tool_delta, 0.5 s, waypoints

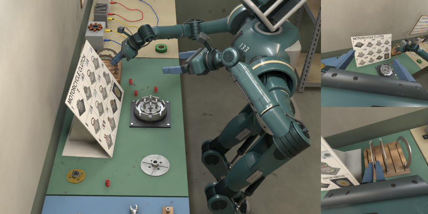R -180 1126 1694, -70 71 -1, -1 1 100, 8. L 71 820 1236, -83 38 42, 48 8 87, 110. Base. Camera 1236, 2 63 77, 100 -3 0

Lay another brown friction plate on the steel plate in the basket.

R507500492500500500492 B500500500
